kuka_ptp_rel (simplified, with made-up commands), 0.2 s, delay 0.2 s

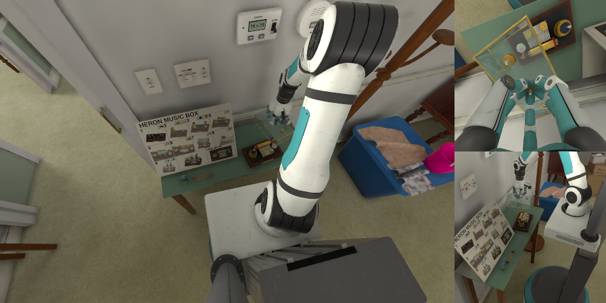R joints 23 28 114 0 38 -46, 500 -186 202, -1 0 -100, 92 38 0, 11, tips 0 -14 146, 13 -4 146, 8 11 146, -8 11 146, -13 -4 146. Torso joints 767. Camera 6 172 915, 46 -10 -88, -21 -98 0

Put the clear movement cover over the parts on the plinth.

PTP_REL {A1 -0.76, A2 -0.98, A3 1.49, A4 -0.10, A5 -0.36, A6 -13.22}
GRIP(0.0)
